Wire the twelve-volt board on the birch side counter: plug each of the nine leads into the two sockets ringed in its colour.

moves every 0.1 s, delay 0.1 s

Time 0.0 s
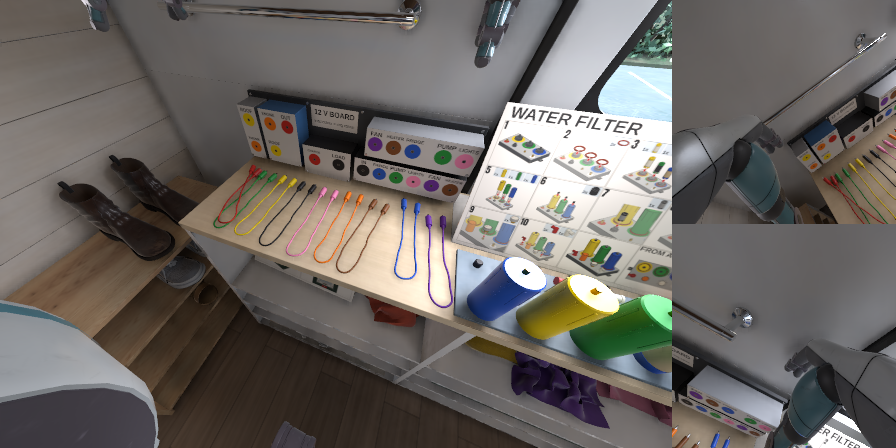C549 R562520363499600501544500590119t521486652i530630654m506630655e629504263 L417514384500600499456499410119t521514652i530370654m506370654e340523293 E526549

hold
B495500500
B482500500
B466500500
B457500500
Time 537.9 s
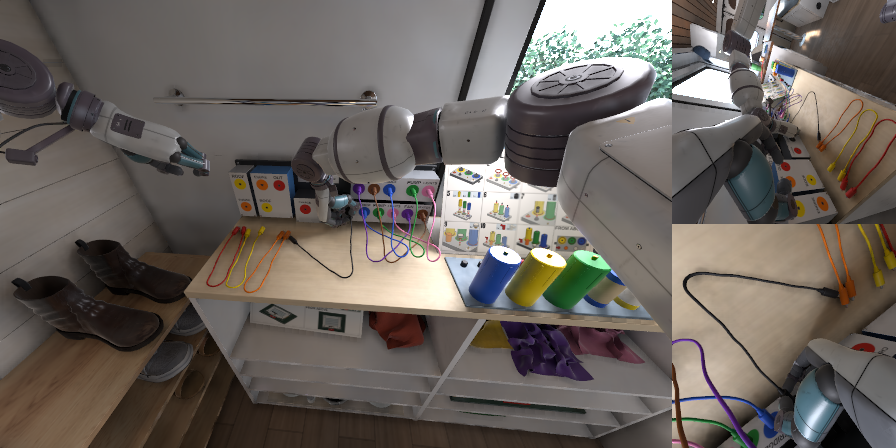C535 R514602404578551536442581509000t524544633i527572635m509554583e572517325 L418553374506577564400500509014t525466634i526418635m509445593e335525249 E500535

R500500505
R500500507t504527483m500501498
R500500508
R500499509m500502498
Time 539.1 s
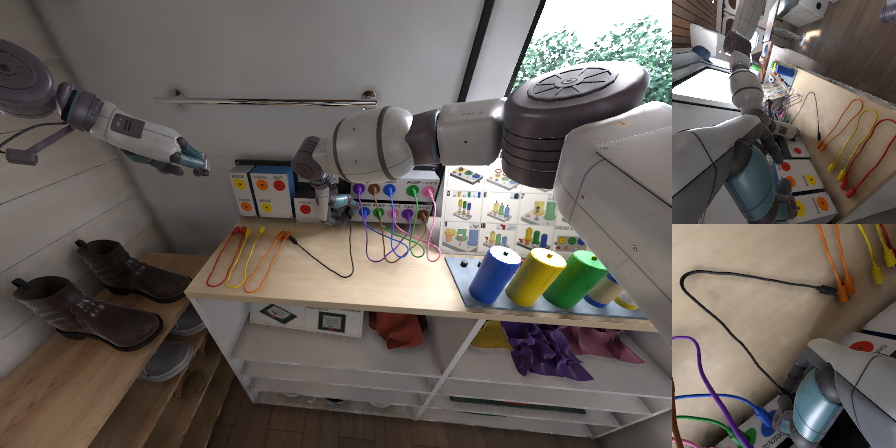C535 R514602406578552536442581509000t526544633i527572635m509556578e572518325 L418553374506577564400500509014t525466634i526418635m509445593e335525249 E500535

R500500501t501514493i503486492
Rt501500500i500499500
Rt500499500i500501500
hold
Rt500500499i500501500
Rt500499500
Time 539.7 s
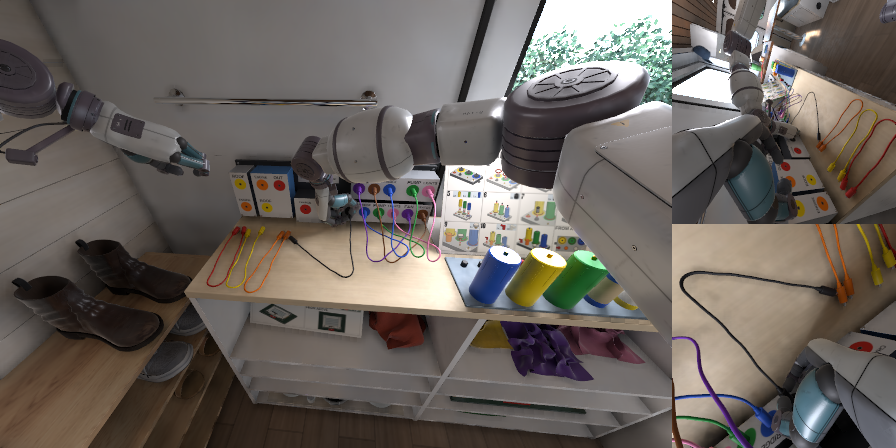C535 R514602406578551536442581509003t527542633i527574636m509556578e572517325 L418553374506577564400500509014t525466634i526418635m509445593e335525249 E500535

Rt500495500i499505500m500500501
Rt498490501i498509499m500499506
Rt498491500i499509499m500499507
Rt498496500i500504499m500498511
Rt499500500m500500508
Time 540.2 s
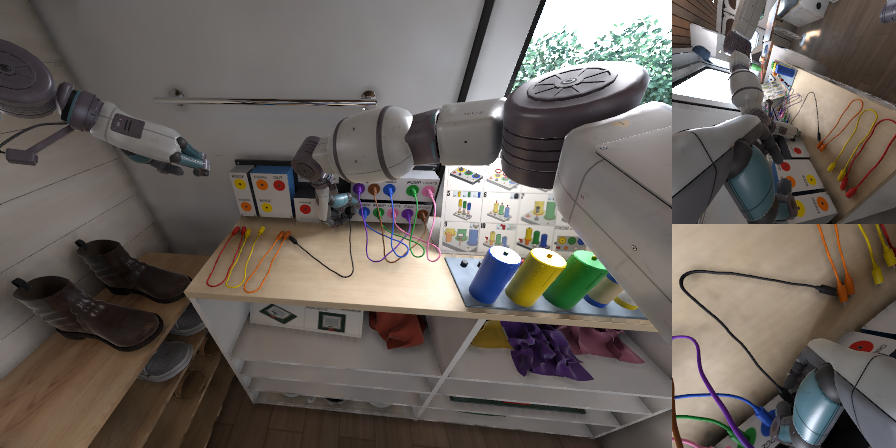C535 R514602406578551536442581509016t525533633i526583635m509555584e572518325 L418553374506577564400500509014t525466634i526418635m509445593e335525249 E500535

Ri500499500m500502508
R497498499m500501508e497495499
R491494498m500501507
R484489496
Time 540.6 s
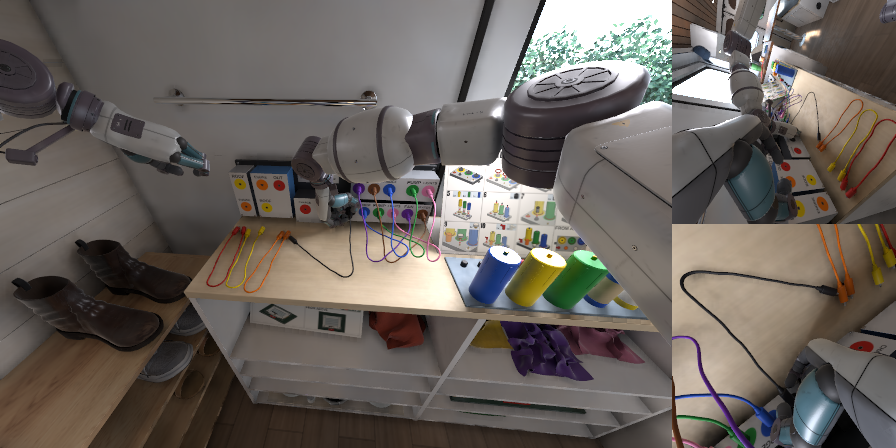C535 R514601405578551536442581509015t524534633i526583635m509555594e571517325 L418553374506577564400500509014t525466634i526418635m509445593e335525249 E500535

R480486494m499500500
R481487494m500499496
R486491496m500499497
R493495498m500499497
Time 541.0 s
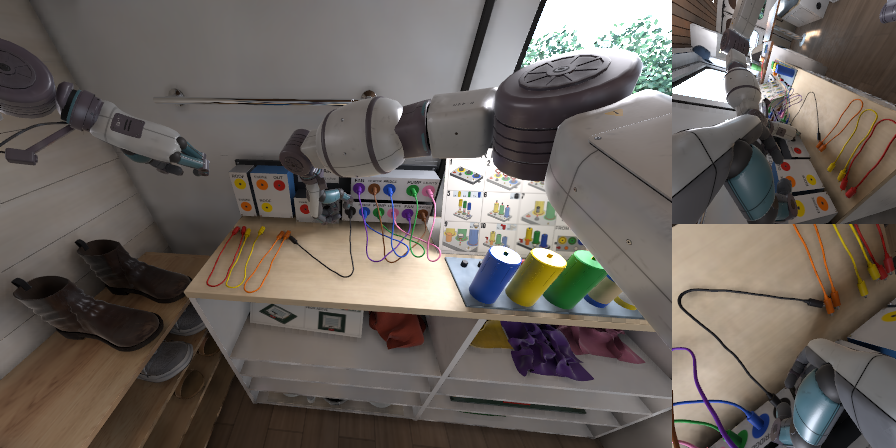C535 R506596403578551536442581509014t524534633i526583635m508555595e566514325 L418553374506577564400500509014t525466634i526418635m509445593e336525249 E500535

hold
R499499500
hold
hold
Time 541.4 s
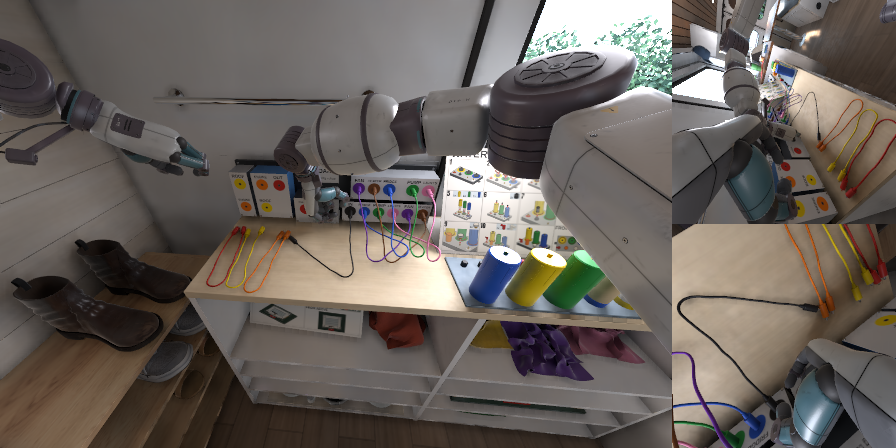C535 R505595403578551536442581509014t524534633i526583635m508554593e565514325 L418553374506577564400500509014t525466634i526418635m509445593e335525249 E500535

hold
R506505499498500501500t500501500i500499500
R511509498497500502500t500502500i500498500m500500499
R514511500497500501500t500507498i501494498m500500497e510502499
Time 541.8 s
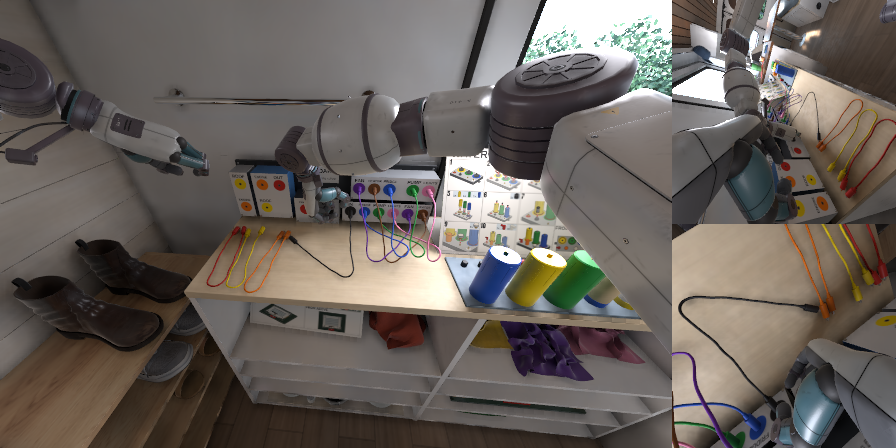C535 R506596403577553535442581507013t524534633i526582635m508554593e566514325 L418553374506577564400500509014t525466634i526418635m509445593e336525249 E500535

R513509502498500501500t500500499i500499500m500501500e507502500
R512508503t501504498i501495498m500500498
R511508503t500497501i500502501m500500501
R510507504m500500501
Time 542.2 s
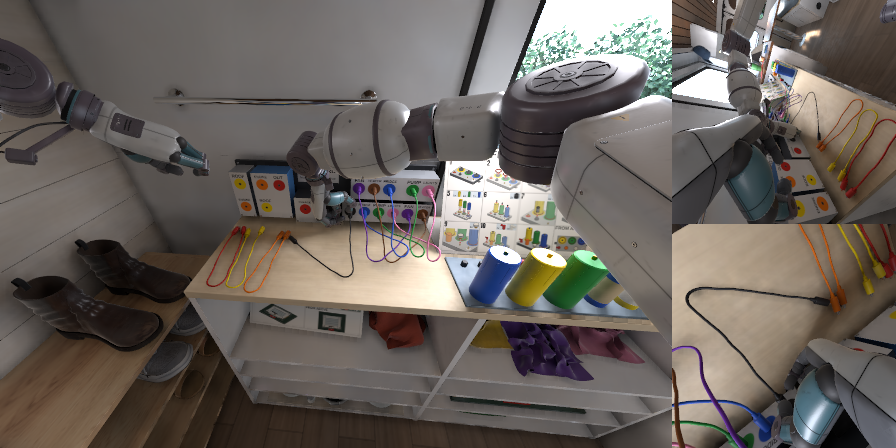C535 R511600403577554534441580505008t525538632i527578634m508554591e570516325 L418553374506577564400500509014t525466634i526418635m509445593e336525249 E500535

R508506504
R505503502
hold
hold
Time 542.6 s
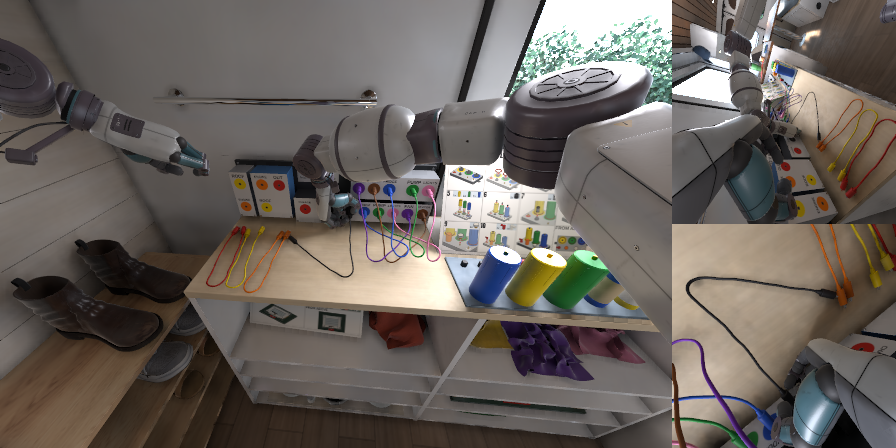C535 R514602404577554534441580506012t524536633i526580635m508554593e572518325 L418553374506577564400500509014t525466634i526418635m509445593e335525249 E500535

Rt500501500i500499500
Rt500505500i500496500
hold
Ri500496500
Rt500502500i501496500
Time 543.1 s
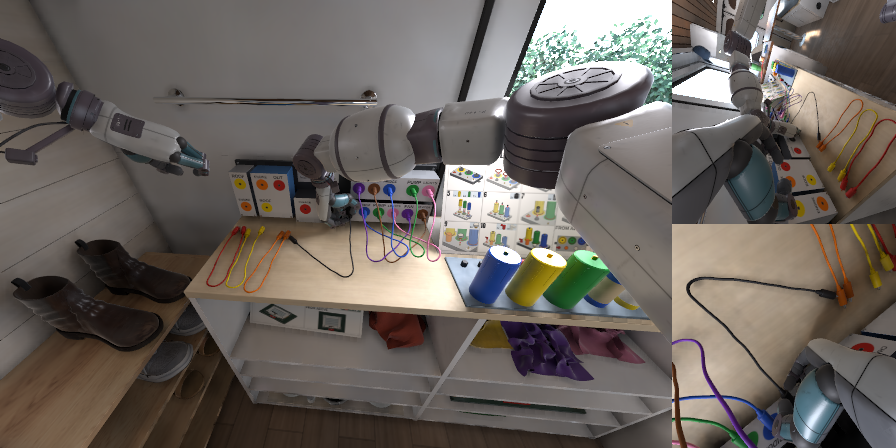C535 R514602404577554534441580506006t524540633i526577635m508554593e572517325 L418553374506577564400500509014t525466634i526418635m509445593e335525249 E500535

Ri501496500
Rt500502500i501496500
Rt500497500i500499500
Rt501509496i501491496m500500498
Rt502520490i503482489m500499496
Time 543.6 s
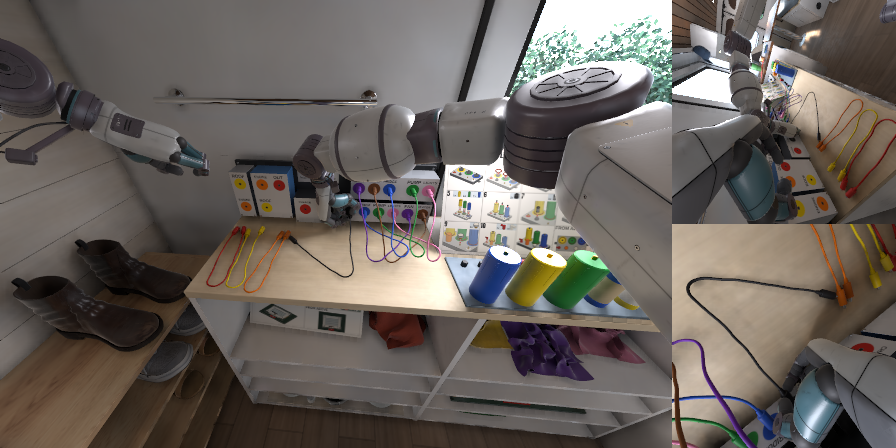C535 R514602404577554534441580506004t524540633i527573635m508554593e572517325 L418553374506577564400500509014t525466634i526418635m509445593e335525249 E500535

Rt504528484i505476483
Ri504477484m500500496
R499500500t504527484i503476484m500500496
Rt504527485m501500496
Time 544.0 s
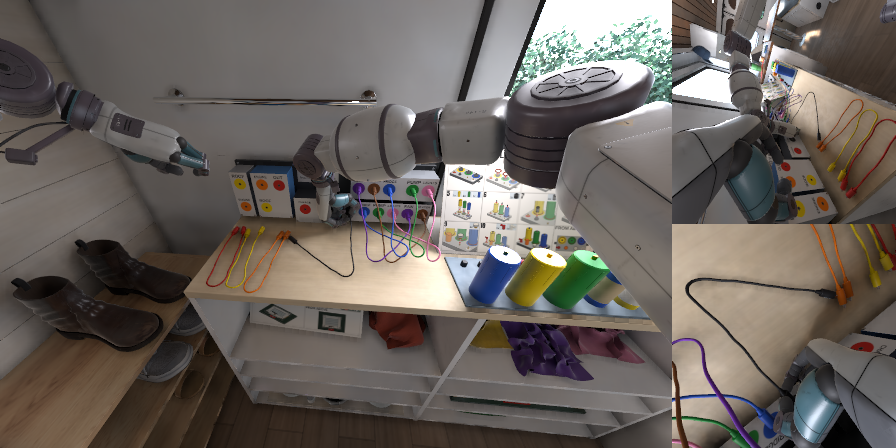C535 R514602404577554534441580506000t524543632i528571634m508554588e572517325 L418552374506577564400500509014t525466634i526418635m509445593e335525249 E500535

Rm501500496
Rm500500496
hold
Rt505527484i505475483m500500497
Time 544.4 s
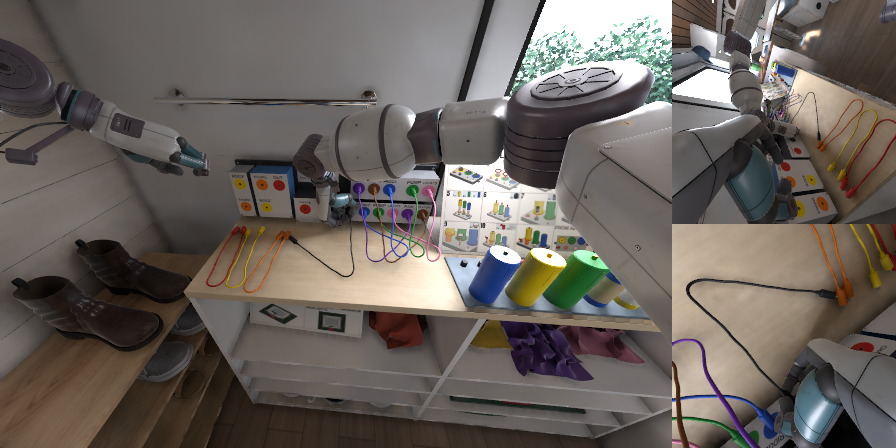C535 R514602404577554534441580506000t524543632i528571635m509554583e572517325 L418552374506577564400500509014t525466634i526418635m509445593e335525249 E500535

hold
Rm500501498
R499500502
R499500504m500502498
R498500506
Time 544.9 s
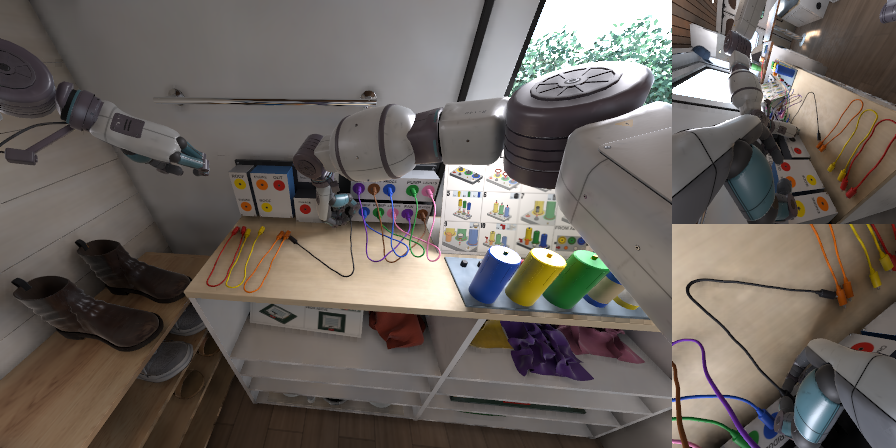C535 R514602405577554534441580506000t524543632i528571635m509555579e572518325 L418552374506577564400500509014t525466634i526418635m509445593e335525249 E500535

R499500507
R499499508
R500499509
hold
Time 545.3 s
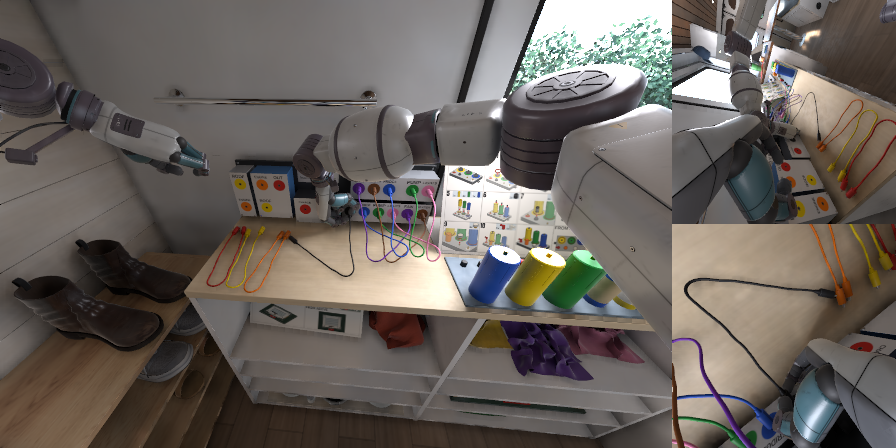C535 R514602406577554534441580505000t526543632i528571635m509556578e571518325 L418552374506577564400500509014t525466634i526418635m509445593e335525249 E500535

R500499508500500500500
R500499506
R500499504
R500499503
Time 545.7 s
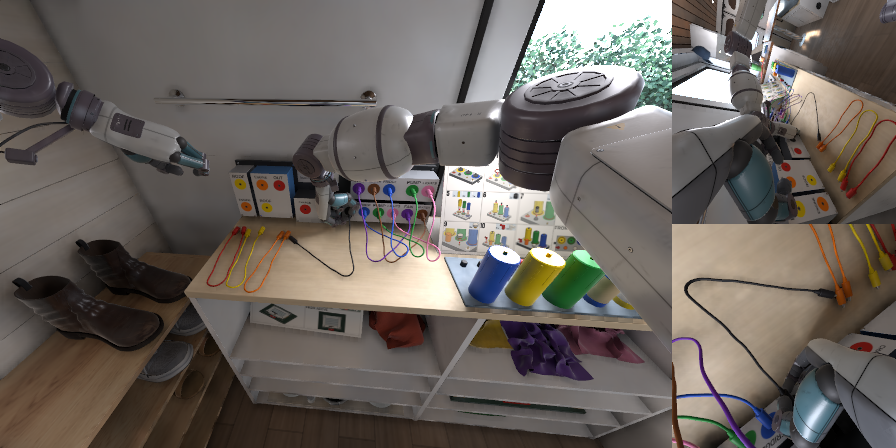C535 R514602406577554534441580505000t526543632i528571635m509556578e571518325 L418552374506577564400500509014t525466634i526418635m509445593e335526249 E500535

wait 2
R500499503t502521489i504481488
R498499502t500507497i501493497
R493495500t500499500i501500500
R487490499
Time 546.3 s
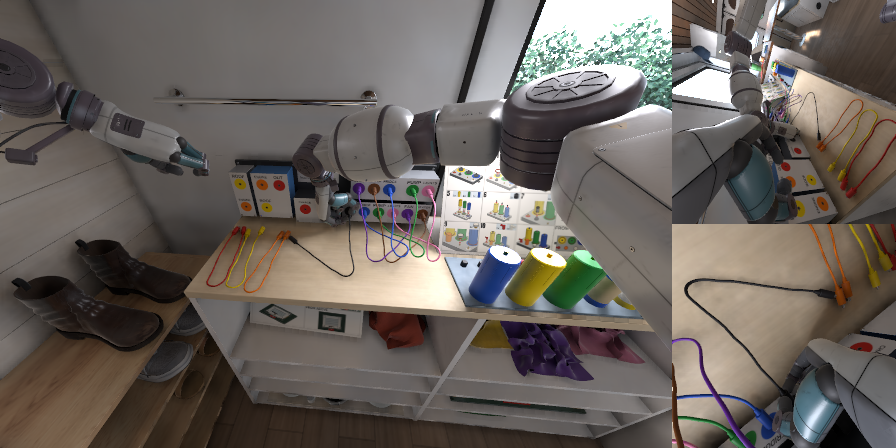C535 R513602405577555534441580505001t526542633i527571635m509556578e571518325 L418552374506577564400500509014t525466634i526418635m509445593e335525249 E500535

R482486497t501500499i500501499e486491500
R481485495t500498500i499503500m500499502e485490500
R484488495t499494500i498507500m500499507
R489491497t498492501i498510501
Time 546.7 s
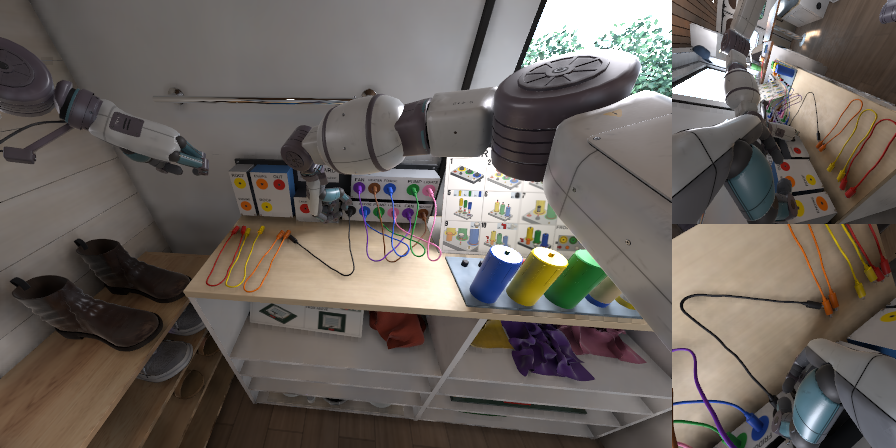C535 R506595403577554534441580505005t526540633i527574635m509555581e566515325 L418552374506577564400500509014t525466634i526418635m509445593e336525249 E500535

R496498498m500500507
Rt499497500m500500507
Rm500500506
Rm500499505
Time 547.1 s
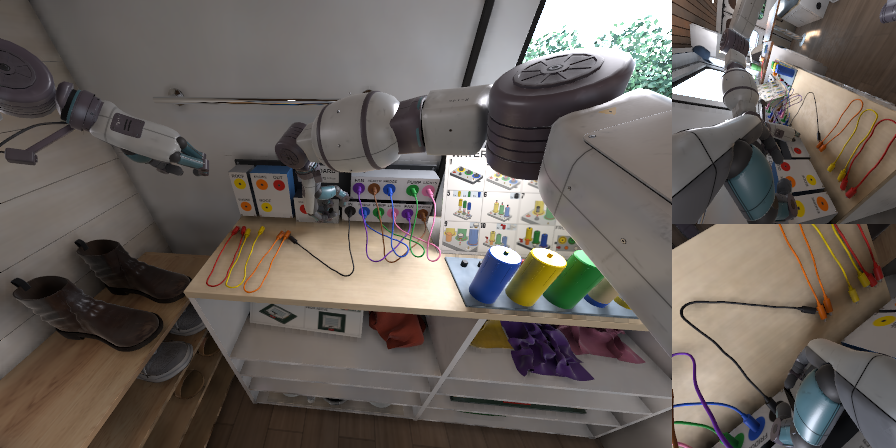C535 R505595403577554534441580505014t524534633i526582636m509555589e565514325 L418553374506577564400500509014t525466634i526418635m509445593e335525248 E500535

hold
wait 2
L501499500
L503497500501500499500
L505495500502501497500
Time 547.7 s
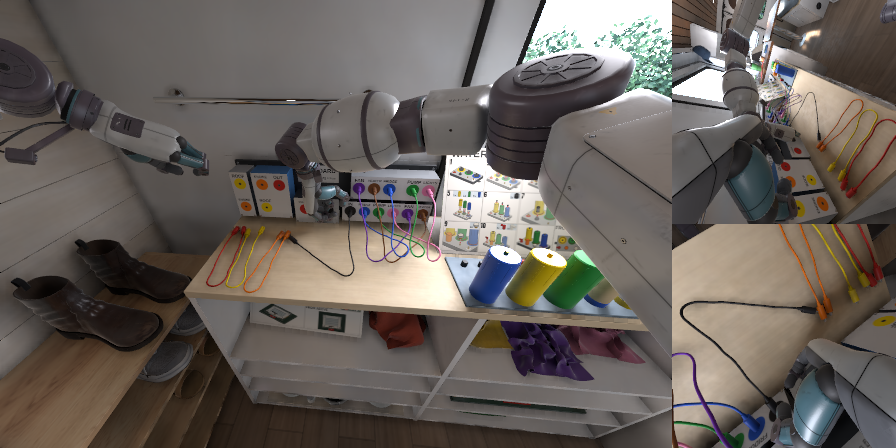C535 R505595403577554534441580505014t524534633i526582636m509554593e565514325 L418552374506577564400500509014t525466634i526418635m509445593e335525249 E500535

L508492501503502496500
L511488501504503495500
L514485502505504494500
L516482502506504493500e500497499
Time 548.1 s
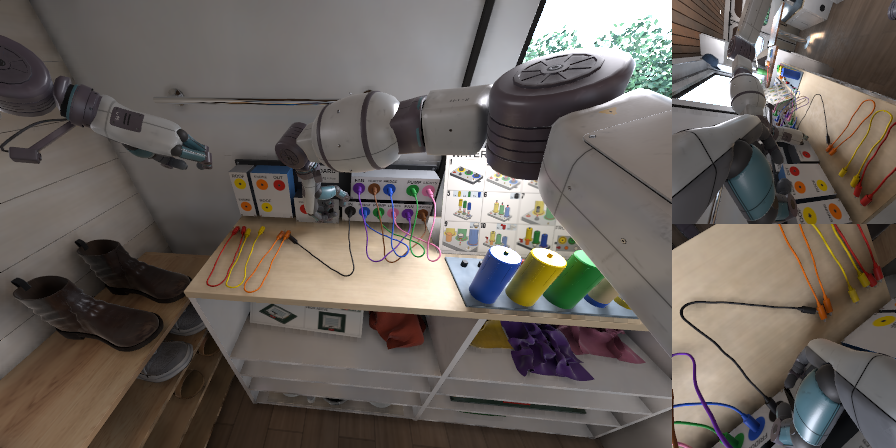C535 R505595403577554534441580505014t524534633i526582636m509554593e565514325 L423547374514573567401506513014t525466634i526418635m509445593e335526249 E500535

L518478502507504491500e500497499
L519474502509504490500e500498499
L519471502509504489500
L519468503510503488500e500498499
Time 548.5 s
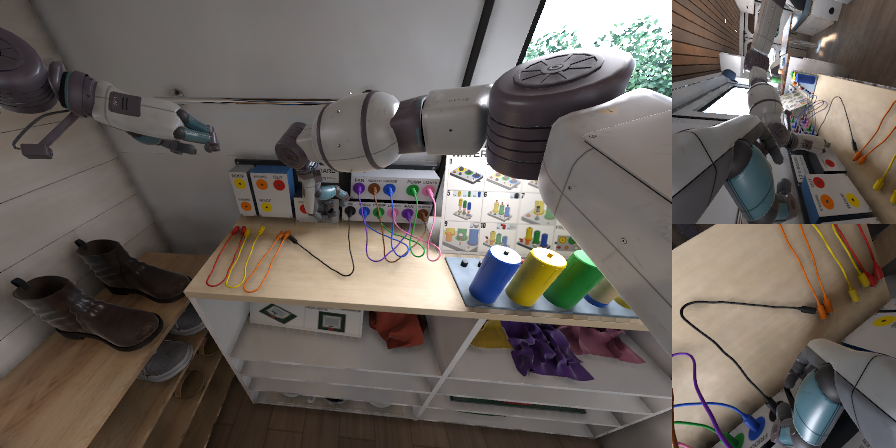C535 R505595403577554534441580505014t524534633i526582636m509554593e565514325 L430538376524564573403516518014t525466634i526418635m509445593e336525249 E500535

L519465504511502487500e500497499
R500500500 L517462504512501487500e500500500
L515459504512500486500e501500502
L511458505512499486500
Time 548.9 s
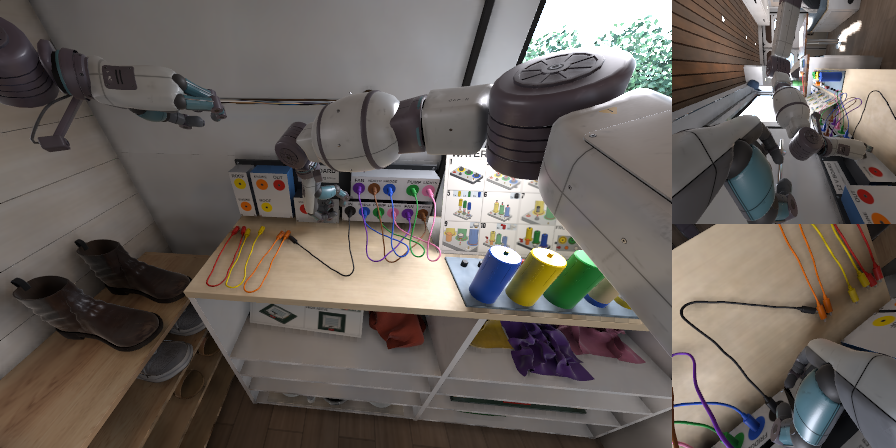C535 R505595403577554534441580505014t524534633i526582636m509554593e565514325 L437523377536547581407529524014t525466634i526418635m509445593e336524249 E500535

L508456507511497486500e500499500
L504457508511495486500e500497499
L501457509510493486500e500499500
L497460509509491486500e500500500
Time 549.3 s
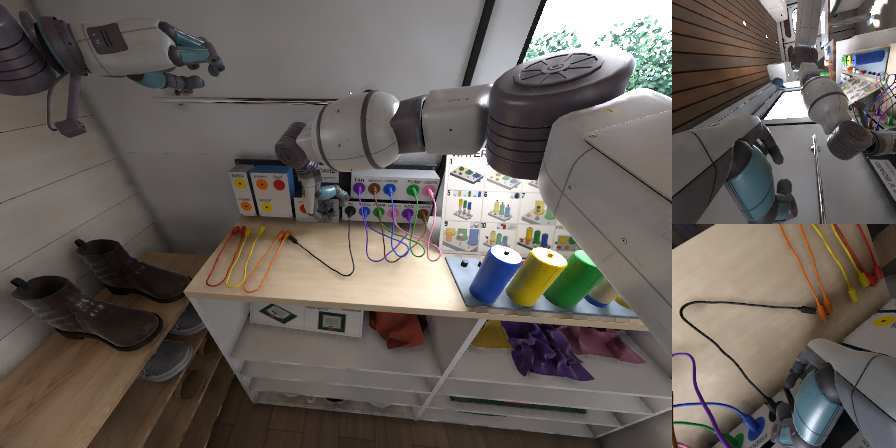C535 R505595403577554534441580505014t524534633i526582636m509554593e565514325 L440504381538528588413543524014t525466634i526418635m509445593e336523249 E500535

L493464510507489487500
L490468511506488489500e500500500
L488473511504488490500e501500502
L487477511502487492500e501497501
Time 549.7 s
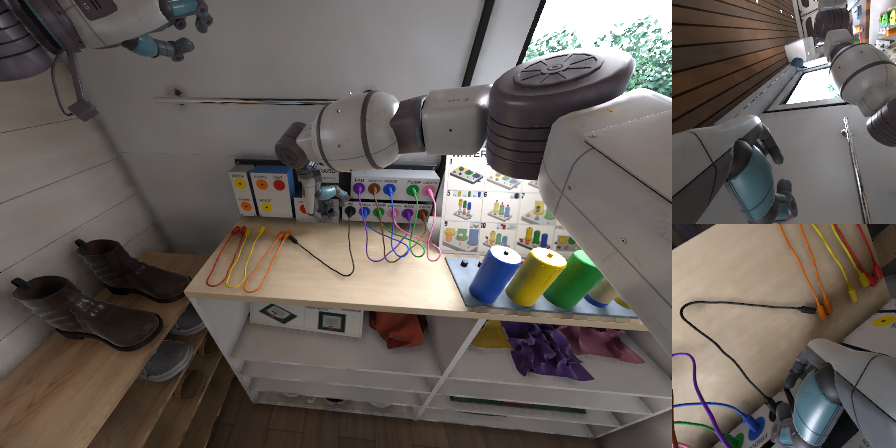C535 R505595403577554534441580505014t524534633i526582636m509554593e565514325 L437489385528514595418556516014t525466634i526418635m509445593e336522250 E500535

L488484510499487494500
L490491508497488496500
L493497506495489498500e502499504
L496502505493490501500e501497502
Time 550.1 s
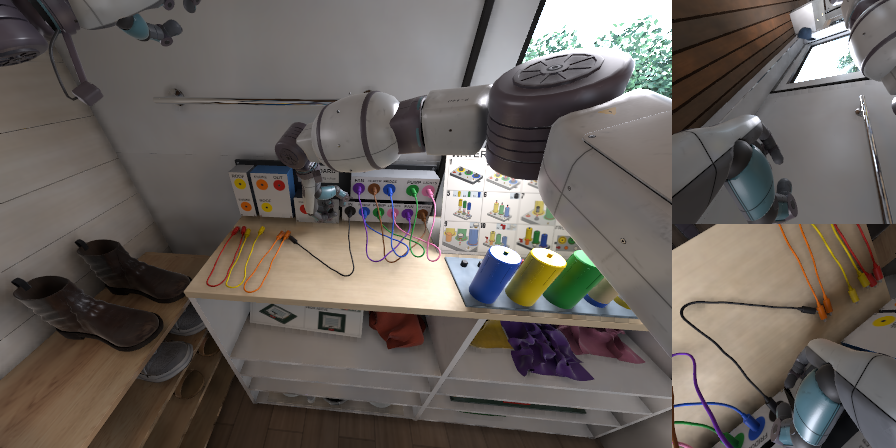C535 R505595403577554534441580505014t524534633i526582636m509554593e565514325 L431484390511516598421562498014t525466634i526418635m509445593e337521251 E500535

L498507503491491503500e502497504
L498512501490492505500e503496505
L498516500489494506500e502496503
L496520500488496508500e502496503
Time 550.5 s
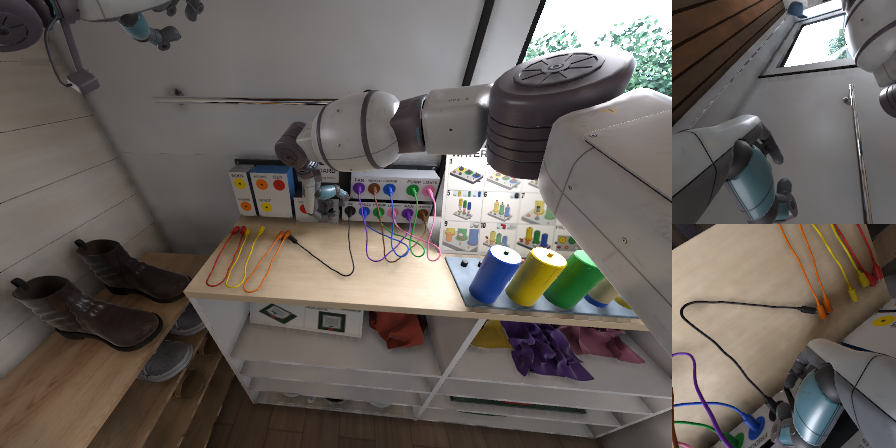C535 R505595403577554534441580505014t524534633i526582636m509554593e565514325 L430488391500528596419557483014t525466634i526418635m509445593e338520252 E500535

L493525500487497510500e502497503
L490528500486498511500e502499504
L488530499485499511500e501501503
L486531497485501511500e501502503
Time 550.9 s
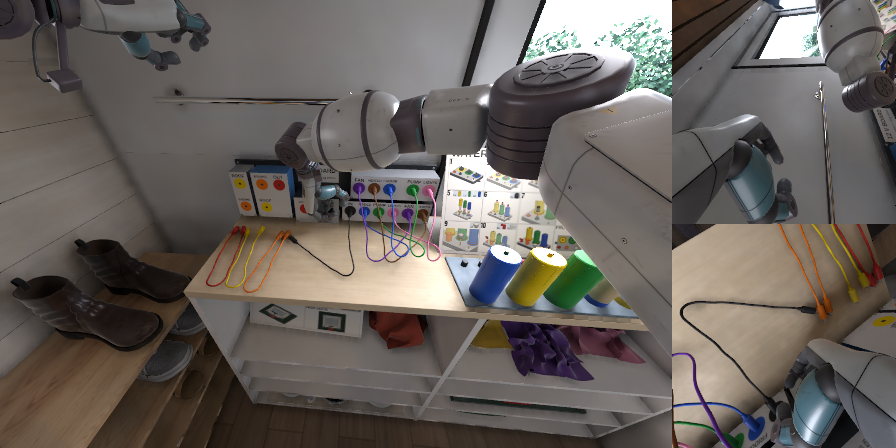C535 R505595403577554534441580505014t524534633i526582636m509554593e565514325 L427499390491544589413541472014t525466634i526418635m509445593e338519253 E500535

L486531496485503512500e500503502
L486530494486505511500
L488528492487507510500
L489526490488509509500
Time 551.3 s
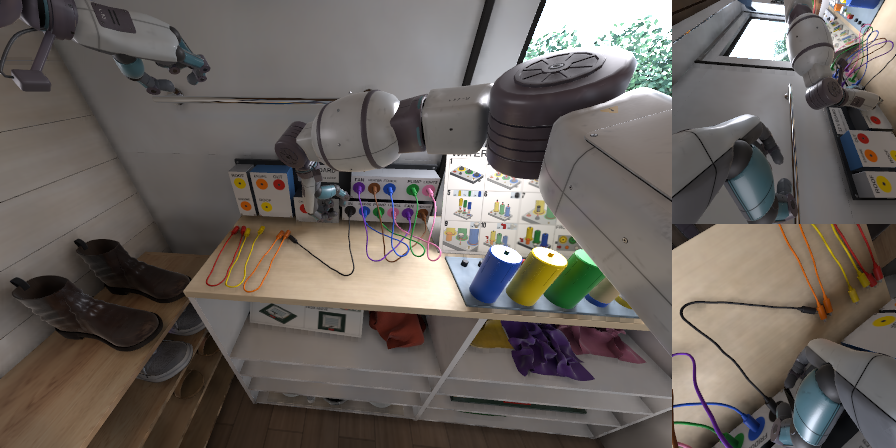C535 R505594403577554534441580505014t524534633i526582636m509554593e565514325 L421512387488559580407521470014t525466634i526418635m509445593e338520253 E500535

L491522489489510508500
L493519489490510507500
L495517488491511506500
L496514488492511505500
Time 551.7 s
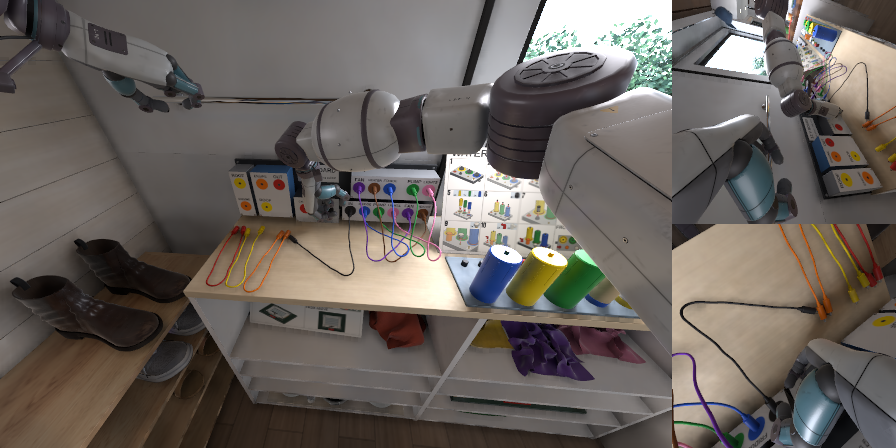C535 R505594403577554534441580505014t524534633i526582636m509554593e565514325 L418521382492568573402506483014t525466634i526418635m509445593e338521253 E500535

L497511488493511503500
L499509489494510502500
L499507490495509502500
L500506491496509502500
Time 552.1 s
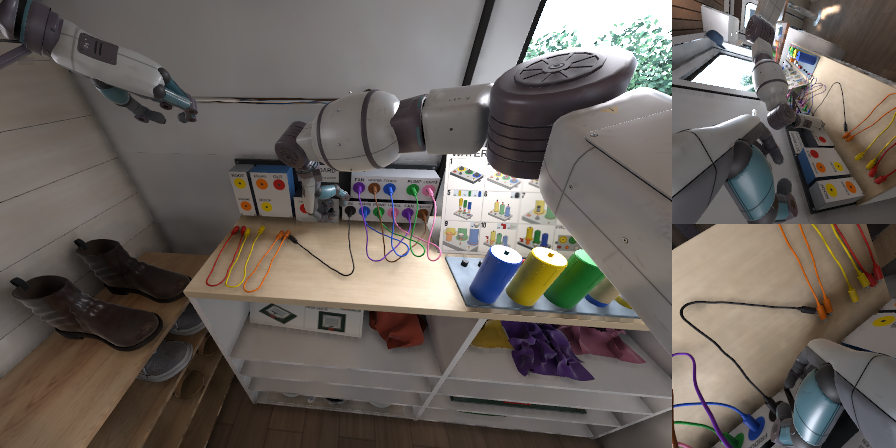C535 R505594403577554534441580505014t524534633i526582636m509554593e565514325 L417526377499574567400501498014t525466634i526418635m509445593e338523254 E500535

L500504493497507501500
L500503495498506500500
L500502496499504500500
L500501497
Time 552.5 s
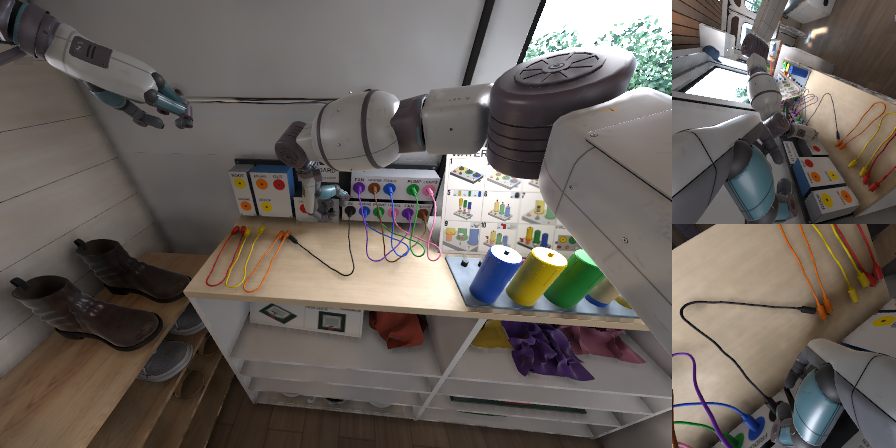C535 R505594403577554534441580505014t524534633i526582636m509554593e565514325 L417528374506576564400500508014t525466634i526418635m509445593e338524254 E500535

hold
hold
hold
R500493497500500502500 L505508502499498500500
R500484493501499504500 L511516503498495500500
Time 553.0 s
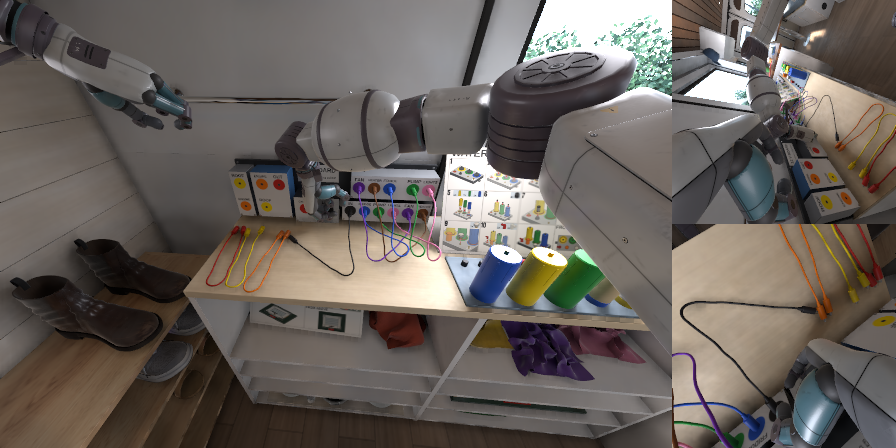C535 R505594403577554534441580505014t524534633i526582636m509554593e565514325 L417528374506576564400500508014t525466634i526418635m509445593e338524254 E500535

R501470487502499508500e525480492 L518526504498491500500
R503461481502499511500e536474487 L522530504498488500500
R510453476503499514500 L527538505498486500500
R518455473504499516500 L530542507497485500500
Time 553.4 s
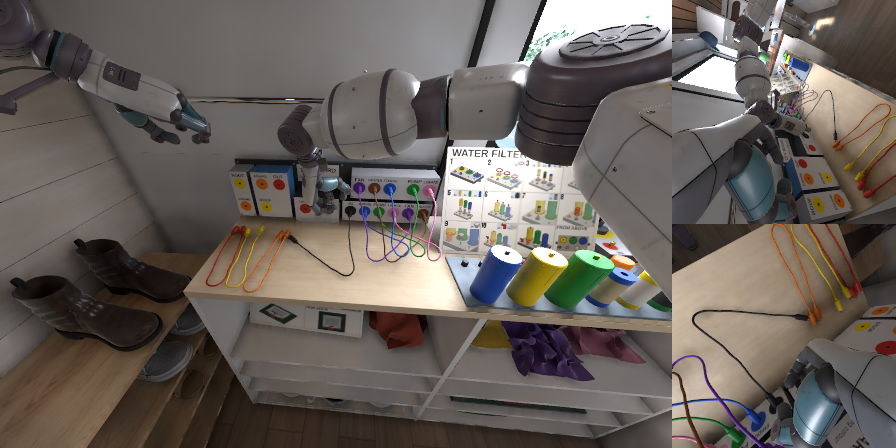C535 R505582397569562537431573506014t524534633i526582636m509554593e580505320 L424539375497579562400500495014t525466634i526418635m509445593e339525256 E500535

R530461473504499517500 L531546508497484499500
R539468475504498517500e576493467 L531545508497484499500e508499518
R546476475504498516500e577500463 L531546508497484499500e512498521
R549480476504499515500e576508459 L531545507497484499500e514499525
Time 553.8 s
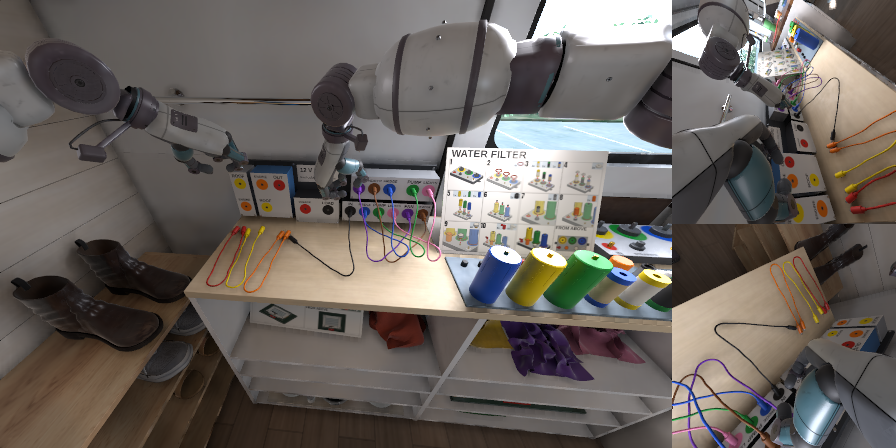C535 R516567386552573543417554509014t524534633i526582636m509554593e609502307 L436558378484581556404500472014t525466634i526418635m509445593e342525264 E500535

R552484477504499515500e573514455 L531545508498483499500
R553485478505498515500e571519450 L530546509498483498500
R553485477506498515500e567521445 L530546509498484498500
R552486477506499514500 L530546508497484498500
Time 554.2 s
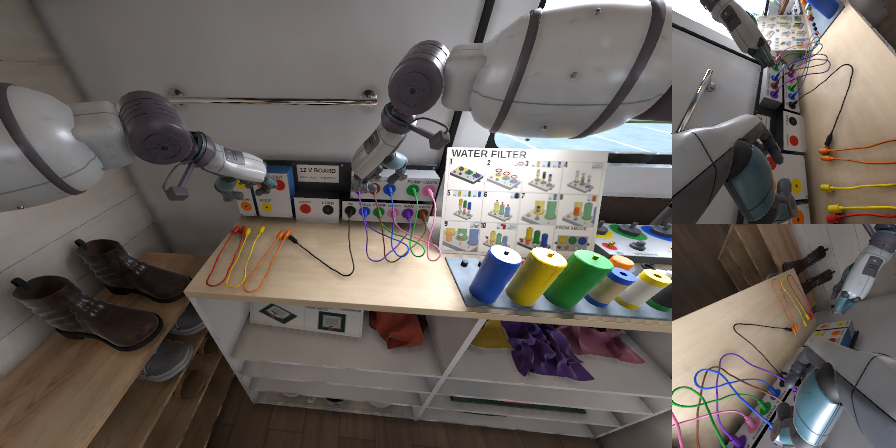C535 R536561377535579550407535510014t524534633i526582636m509554593e638509287 L448576381473584547413500451014t525466634i526418635m509445593e350527277 E500535

R552486477505499514500 L530545508497484498500
R551486478505498514500 L529544508498484498500
R549487479506498513500e543526438 L526541508499485498500e527516533
R544489480506499512500e534523442 L523535507499487499500
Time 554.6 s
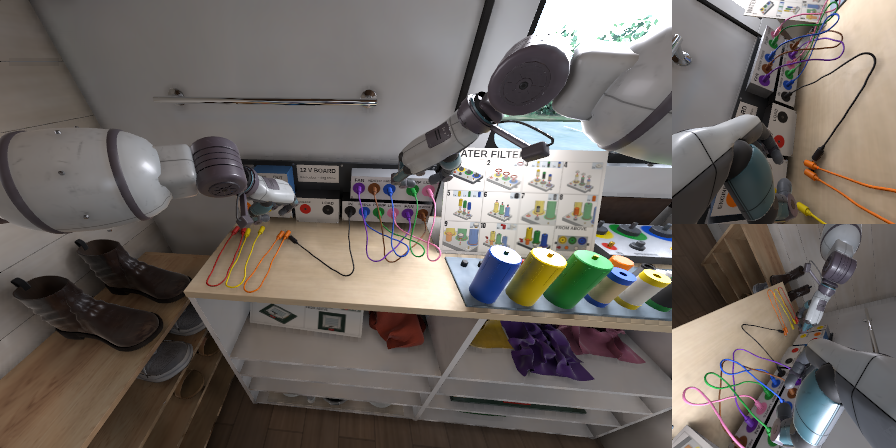C535 R556555368518579558402516510014t524534633i526582636m509554593e659520262 L459594384466586537426500432014t525466634i526418635m509445593e361533291 E500535

R535490484505499510500e524518453 L517525505499490499500
R525493489503499507500 L512519503499493499500
R516496493502499504500 L508515503500495499500
R511497495501500503500 L507513502500496500500
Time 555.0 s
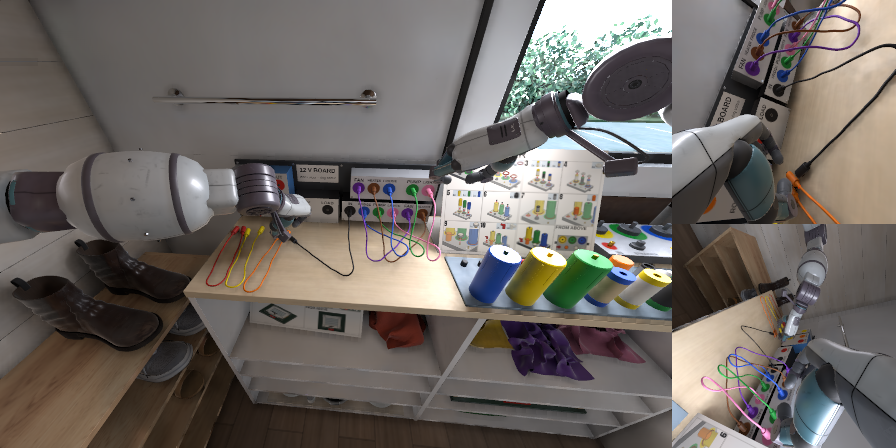C535 R568551362508577563400503509014t524534633i526582636m509554593e665525249 L465603385463587531435500424014t525466634i526418635m509445593e366536297 E500535

R507499497 L504507502500497500500
L502502501
L500500500
hold
